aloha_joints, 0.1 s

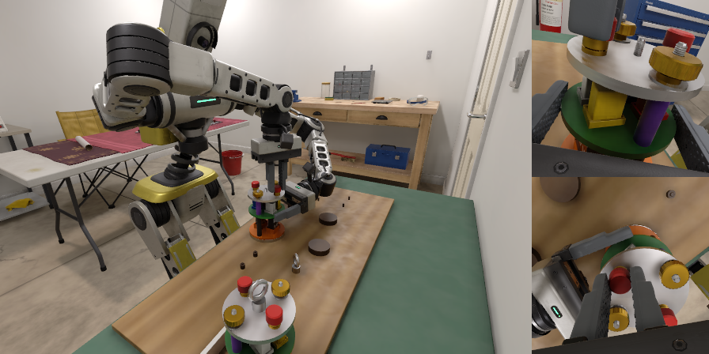R joints 110 23 -109 110 -76 74 112, 376 -48 158, 0 0 -100, -50 -86 0, 20. L joints 58 32 -91 86 -19 54 -110, 346 -47 85, -38 -92 -9, -92 38 1, 94. Torso joints 375. Base. Camera 704 -578 424, -52 77 -36, 83 55 -2
[1.009, 0.566, -1.595, 1.505, -0.328, 0.942, -1.925, 0.86, 1.924, 0.400, -1.901, 1.914, -1.321, 1.294, 1.955, 0.18, 0.375, 0.000, 0.000, 0.000]

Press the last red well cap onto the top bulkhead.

[1.008, 0.565, -1.593, 1.503, -0.327, 0.945, -1.929, 0.77, 1.906, 0.394, -1.915, 1.911, -1.341, 1.278, 1.958, 0.00, 0.375, 0.000, 0.000, 0.000]
